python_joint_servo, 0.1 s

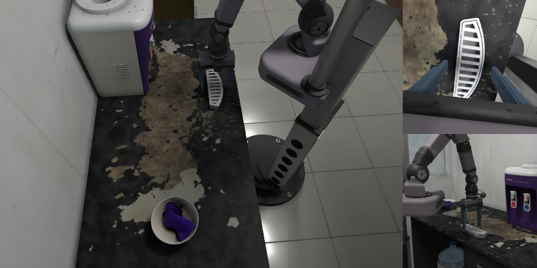R joints -40 33 131 0 16 86, 295 199 46, 0 0 -100, -71 -71 1, 100. Torso joints 805. Camera -180 844 989, 33 -39 -86, -76 -65 0
arm.servo_j([-0.705, 0.575, 2.284, -0.007, 0.287, 1.497])
arm.gripper.move(0.100)
torso.move(0.805)

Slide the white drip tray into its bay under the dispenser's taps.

arm.servo_j([-0.704, 0.659, 2.268, -0.009, 0.216, 1.499])
